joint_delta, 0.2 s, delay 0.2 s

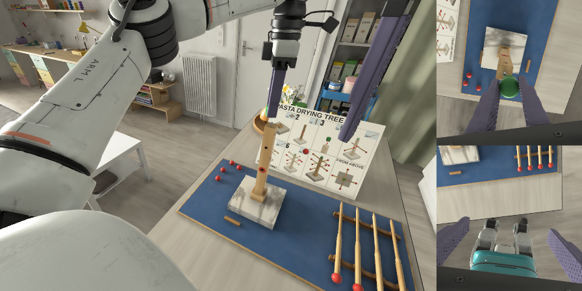R joints 122 3 -73 73 -62 115 -99, 372 21 509, 0 0 -100, 0 -100 0, 128. L joints 119 30 -111 52 115 -103 145, 568 298 398, -5 -1 -100, -82 -58 4, 30. Torso joints 399. Base. Head 45 36. Camera 132 62 624, 57 57 -59, 71 -71 0

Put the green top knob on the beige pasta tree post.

R500500500501500500500500 L495522506551484546523470 B500500500 E500501
